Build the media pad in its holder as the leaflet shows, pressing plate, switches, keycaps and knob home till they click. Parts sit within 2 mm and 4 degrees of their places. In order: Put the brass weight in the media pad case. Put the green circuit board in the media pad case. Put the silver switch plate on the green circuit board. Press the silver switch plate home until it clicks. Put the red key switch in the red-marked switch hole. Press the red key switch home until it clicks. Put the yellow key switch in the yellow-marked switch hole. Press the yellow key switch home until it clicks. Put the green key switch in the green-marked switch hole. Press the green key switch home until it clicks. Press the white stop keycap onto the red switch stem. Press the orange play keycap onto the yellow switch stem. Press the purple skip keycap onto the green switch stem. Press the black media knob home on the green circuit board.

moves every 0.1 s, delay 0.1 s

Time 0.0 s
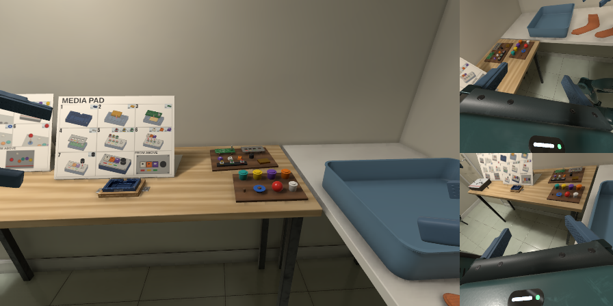C524 R555537296443544569579507561110e632567234 L440527314579545542526538411110e376571267 E510524

hold
R500498500 L500498500
R500491500e500491500 L500491500e500491500
R500483500e500483500 L500482500e500483500
R500476500e500476501 L500476500e499476500
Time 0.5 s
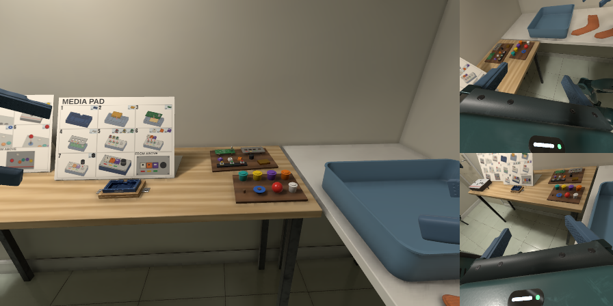C524 R555536296443544569579507561110e632568234 L440527314579545542526537411110e375571267 E510524

R500474500e501474502 L500475500e498473499
R500476500e501476501 L500477500e499476499
R500478500e500478500 L500478500e500479500
R500479500e500479500 L500478500e500479500
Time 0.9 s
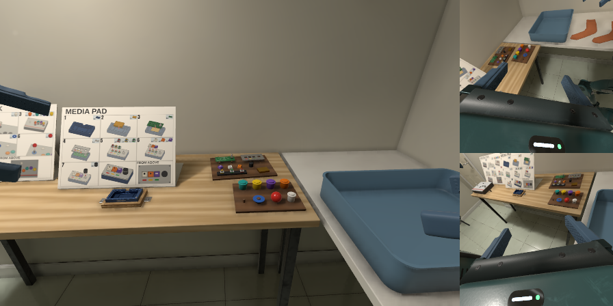C524 R555535296443544569579507561110e632567235 L440525314579545542526537411110e375570267 E510524

R500480500e500480500 L500480500e500480500
R500485500e499485498 L500485500e502486501
Re499493497 L500493500e503494501
hold
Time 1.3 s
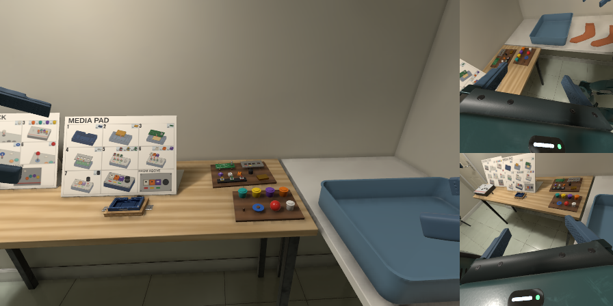C524 R555536296443544569579507561110e632567235 L440526314579545542526538411110e375570267 E510524

hold
R500499500
hold
hold
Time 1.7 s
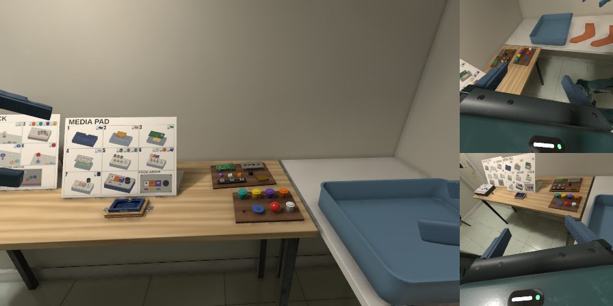C524 R555536296443544569579507561110e632567234 L440527314579545542526538411110e376570267 E510524

B504501506
B511503517
B519506530
B526509541
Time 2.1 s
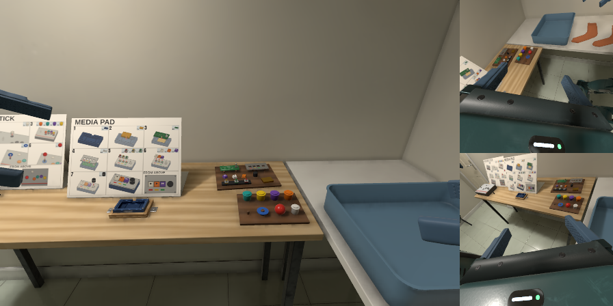C524 R555536296443544570579507561110e632567232 L440527314579545542526538411110e376570268 E510524

B533512551
B539514561
B543516568
B546517574
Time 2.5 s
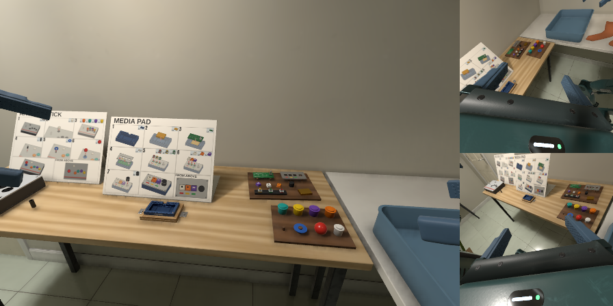C524 R555536296443544569579507561110e632567228 L440527314579545542526538411110e377570268 E510524

B549518578
B550518580
B550519579
B548518577
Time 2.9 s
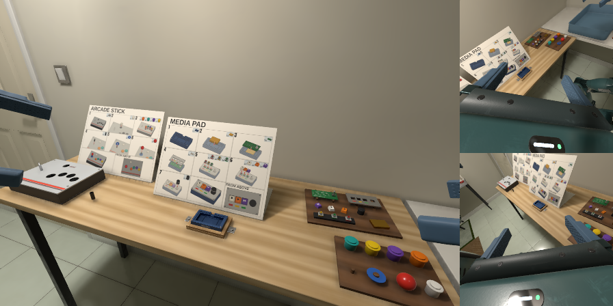C524 R555536296443544569579507561110e632567227 L440527314579545542526538411110e377570268 E510524

B545517573
B542516568
B537514559
B531511550
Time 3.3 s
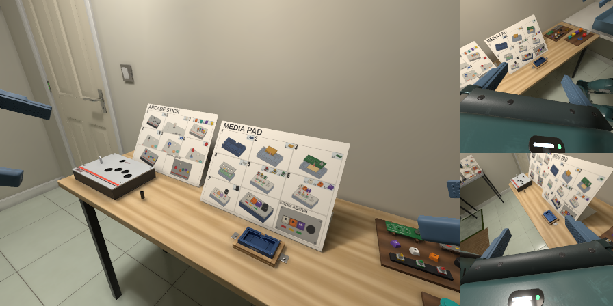C525 R555536296443544569579507561110e632567234 L440527314579545542526537411110e376570267 E510524

B525508539
B518505528
B510503516
hold
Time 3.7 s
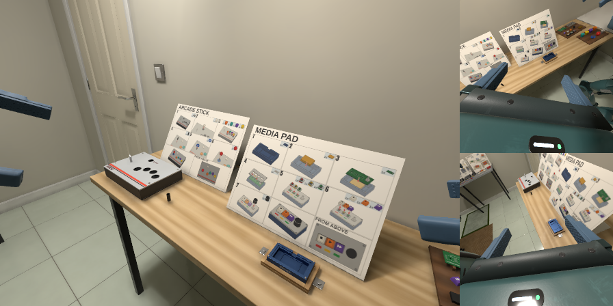C525 R555536296443544569579507561110e632567232 L440527314579545542526537411110e376570267 E510524

hold
hold
hold
hold
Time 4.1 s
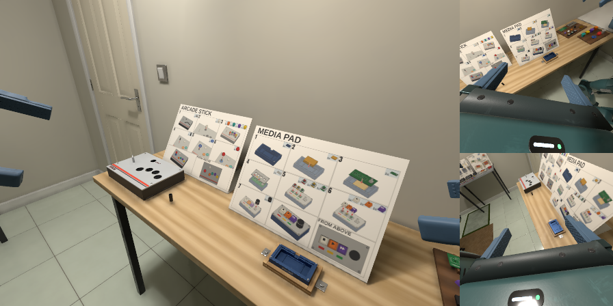C524 R555536296443544569579507561110e632567234 L440527314579545542526538411110e375570267 E510524

hold
E499501
E484508
E456523
E421541
E394556
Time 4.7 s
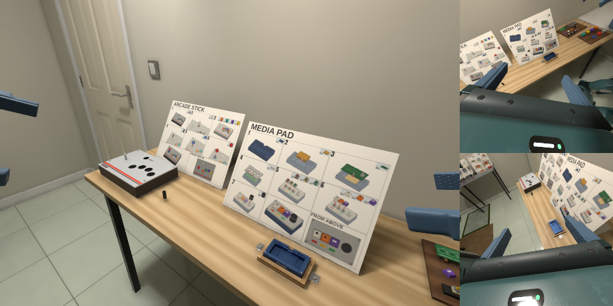C526 R551536299439544566576507565110e631566242 L435526310576545546531538413110e373570260 E507526

E382562
E390558
E416544
hold
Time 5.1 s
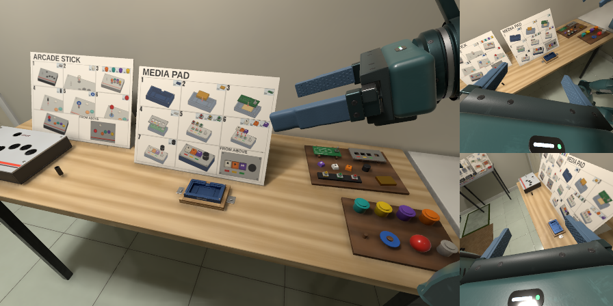C541 R509530316415544528534507594110e607560305 L402520270544545578570538439110e373564196 E478541

hold
hold
hold
hold
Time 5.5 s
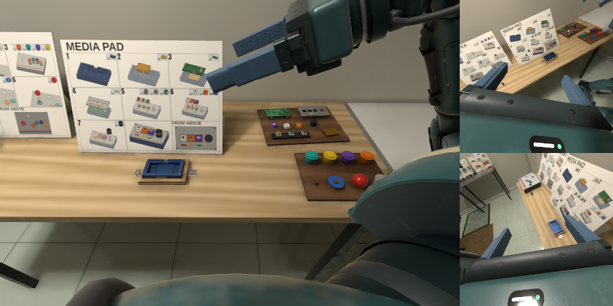C545 R499528317412544518523507597110e598559318 L398519258535545582576538447110e378562182 E471545

hold
hold
R508500504500503498460 L503503513497498500500
R518500510499507496460 L505505526494495499500
R532502518498513494460 L505508531492493499500
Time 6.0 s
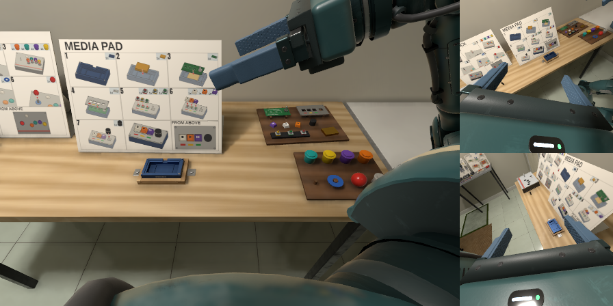C545 R502528319414546522528506596098e600558316 L399520264532548581578535448110e377557179 E471545

R543506524498517491460 L504511529492492500500
R549509528497519490500 L501513525493491500500
R551511530496520490500 L498513521494491499500
R551514530495520490500 L495515518495490499500
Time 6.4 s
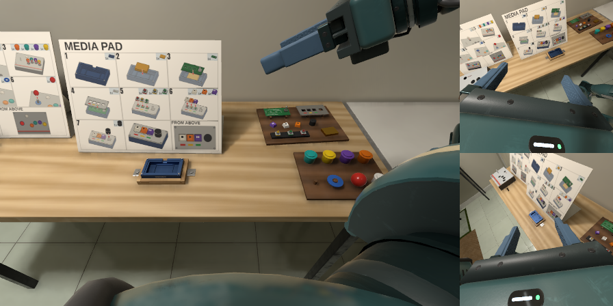C545 R519531328426556538549506587067e603560312 L400524273524556579584530454110e377544174 E471545

R550516529495520490500e508509487 L492517515495489500500
R549519529494519491500e514506480 L490518513496489499500
R549522529494519491500e517504476 L489517510497490499500
R547524529494518492500e515504476 L488517507497490499500
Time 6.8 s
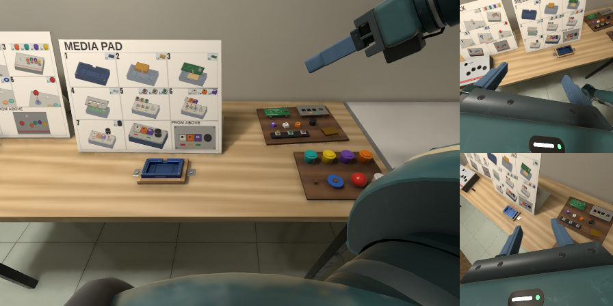C545 R539538341446568550571505570058e606565306 L396531279513561578590525465110e379533171 E471545

R545526529494517492500e514502476 L487516505497490499500
R543530529493517493500e513502476 L485517503497489498500
R540533528494516494500e511502477 L484519501498489498500
R537535528494515495500e509504480 L483519498499489497500
